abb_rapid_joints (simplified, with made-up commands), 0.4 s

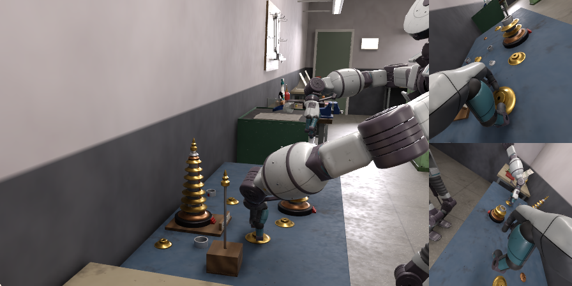R joints 119 87 -105 118 121 -61 -64, 505 -369 243, 0 3 -100, 11 99 3, 35, tips 23 20 139, 24 96 140, 9 55 93. L joints 96 61 -103 95 117 -37 -63, 645 274 13, 0 -3 -100, -25 97 -3, 24, tips 24 -27 133, 25 -89 135, 8 -55 93. Torso joints 480. Base. Camera 452 1531 603, 26 -94 -21, -96 -27 1
T_ROB_R: MoveAbsJ [118.9,87.1,-104.6,117.7,121.1,-61.3,-64.0], v10, fine, tool0;
T_ROB_R: g_MoveTo 34.8;
T_ROB_R: Set_thumb [23.1,20.0,139.5];
T_ROB_R: Set_index [23.6,95.8,140.3];
T_ROB_R: Set_middle [8.6,54.6,92.9];
T_ROB_L: MoveAbsJ [95.7,60.9,-103.3,95.4,117.0,-37.1,-63.4], v10, fine, tool0;
T_ROB_L: g_MoveTo 23.9;
T_ROB_L: Set_thumb [24.1,-27.3,133.0];
T_ROB_L: Set_index [25.0,-88.6,134.7];
T_ROB_L: Set_middle [8.5,-54.7,92.7];
Set_torso [480.4];
Set_base [0.0,0.0,0.0];

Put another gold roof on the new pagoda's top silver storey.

T_ROB_R: MoveAbsJ [118.8,87.0,-104.6,117.6,121.2,-61.2,-64.0], v10, fine, tool0;
T_ROB_R: g_MoveTo 34.6;
T_ROB_R: Set_thumb [22.4,19.7,139.9];
T_ROB_R: Set_index [23.6,95.4,140.7];
T_ROB_R: Set_middle [8.6,54.2,92.6];
T_ROB_L: MoveAbsJ [94.8,60.5,-103.0,94.6,117.1,-36.8,-64.1], v20, fine, tool0;
T_ROB_L: Set_thumb [23.9,-28.1,133.4];
T_ROB_L: Set_index [25.1,-88.0,135.7];
T_ROB_L: Set_middle [7.7,-54.6,93.1];
Set_base [0.1,0.1,0.0];
